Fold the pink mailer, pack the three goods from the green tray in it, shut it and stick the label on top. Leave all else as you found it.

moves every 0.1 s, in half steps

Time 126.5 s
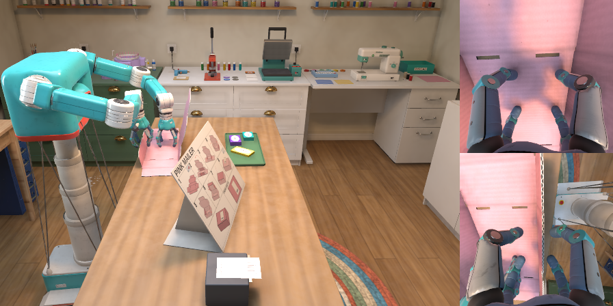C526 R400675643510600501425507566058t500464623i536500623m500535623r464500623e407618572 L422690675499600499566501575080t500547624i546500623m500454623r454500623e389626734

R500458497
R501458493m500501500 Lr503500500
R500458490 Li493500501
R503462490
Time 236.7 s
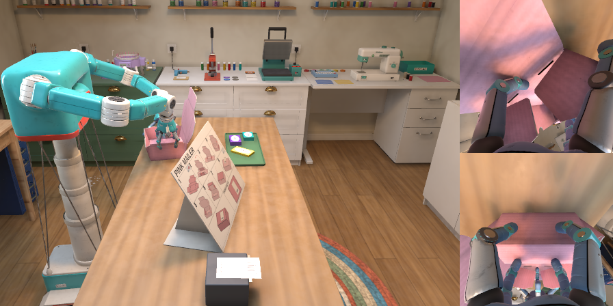C526 R429674639495597525415482550079t500454623i547500623m500546623r454500623e407613564 L415687690515578439597500523126t500598606i524500622m500402607r415500617e364634772

R508520493503498502500 Li512500504m500499500
R507514491508498503500 Li515500504m500499499
R509508492512500504500 Li518500504m500497498
R511504493515500504500m500495500 Li521500504m500500499
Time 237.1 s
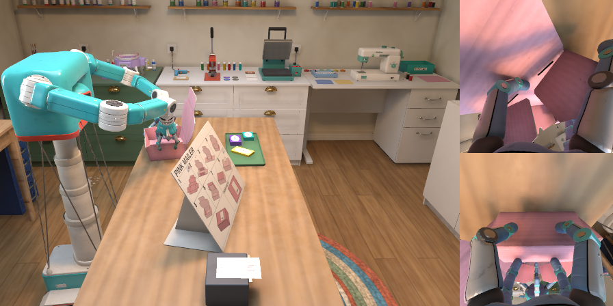C526 R429674638492594534416475549076t500454623i547500623m500544624r455500623e405615560 L415687689515578439597500523126t500598605i523500622m500401605r415500617e364635772

R511500496518498504500m500497500 Li521500503m500501500
R512496494520498503500m500498499r499500500 Li521500503m500501501
R512498494519500505500m500500499
R512500497515500504500m500501499 Li521500503m500496497
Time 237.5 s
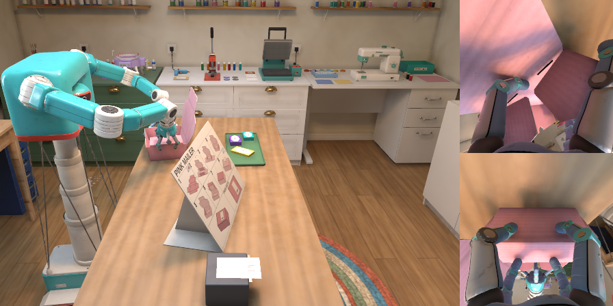C526 R429672637489588547417466544075t500454623i547500623m500542623r455500623e402619554 L415687689515577438597499523126t500598605i524500622m500402606r415500617e364635772

Rm500502500 Li521500503m500497497
Rm500503500 Lm500499499
Rm500503500 Li521500503m500502501
Rm500503500 Lm500501500
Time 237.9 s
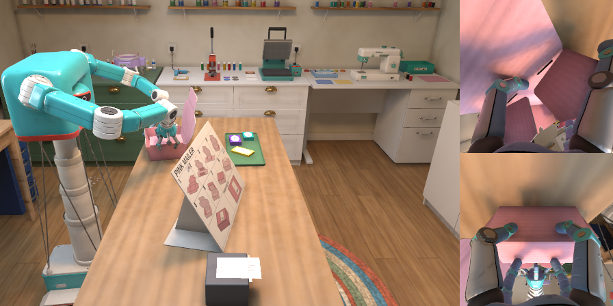C526 R429672637489587549417465543077t500454623i547500623m500544623r454500623e402619553 L415687689515577438597499523126t500598605i524500622m500401605r415500617e364635772

Rr499500500
Lm500499499
R509506502 Li521500503
R507506501
hold
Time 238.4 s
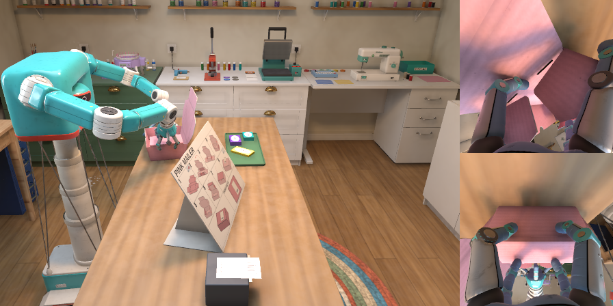C526 R429672637489587548417465543079t500454623i547500623m500546623r453500623e402619553 L415687689515577438597499523126t500598605i525500621m500401606r415500617e364635772

hold
Rr500500499
Lt500496504i505500503m500501501
Lt500489510i507500504m500506505
Li508500504
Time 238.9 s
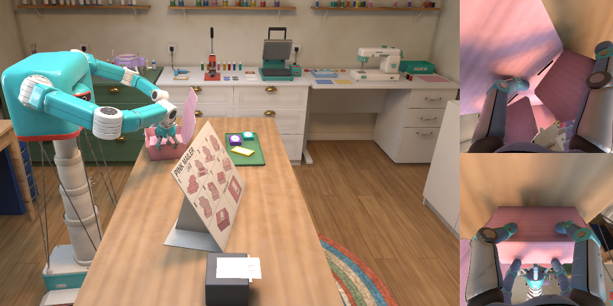C526 R429672637489587548417465543079t500454623i547500623m500546623r453500623e402619553 L415687689515578439597500523126t500594609i523500622m500402607r415500617e364635772

R512504501r500500501 Li513500504
Lt500490506i520500504
Lt500488506i521500504
Lt500486506
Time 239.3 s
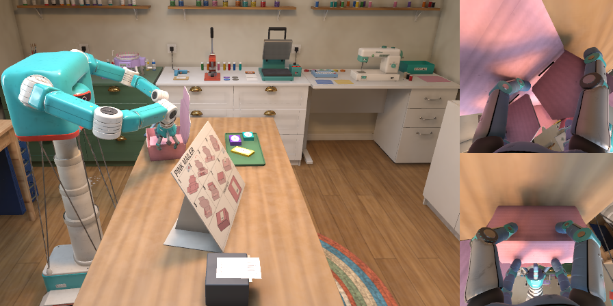C526 R429672637489587548417465543079t500454623i547500623m500546623r453500623e402619553 L415687689515577438597499523126t500586616i521500622m500407611r415500617e364635772

Lt500488504i521500504
Lt500495502
Rr501500500
hold
hold
